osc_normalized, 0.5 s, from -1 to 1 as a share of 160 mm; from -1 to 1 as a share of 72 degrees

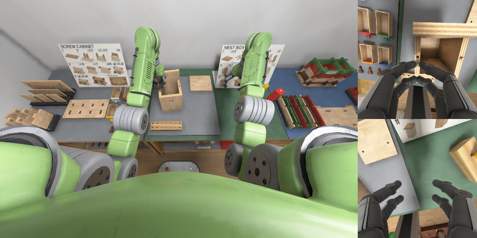R 585 -327 213, 0 1 -100, -25 -97 -1, 64, tips 18 -40 146, 18 40 146, -18 40 146, -18 -39 146. L 556 116 246, 0 0 -100, 14 -99 0, 3, tips 18 10 146, 18 -9 146, -18 -7 146, -18 5 146. Base. Head 0 65. Camera 96 -1 783, 42 0 -91, 0 -100 0

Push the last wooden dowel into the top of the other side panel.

[0.000, 0.000, 0.000, 0.000, 0.000, 0.000, -0.02, 0.000, 0.000, 0.000, 0.000, 0.000, 0.000, 0.000, 0.000, 0.000, 0.000, 0.000, 0.000, 0.016, 0.006, -0.115, -0.045, -0.007, 0.004, 0.99, 0.000, 0.000, 0.000, 0.000, 0.000, 0.000, 0.000, 0.000, 0.000, 0.000, 0.000, 0.000, 0.000, 0.000, 0.000, 0.000, 0.000]
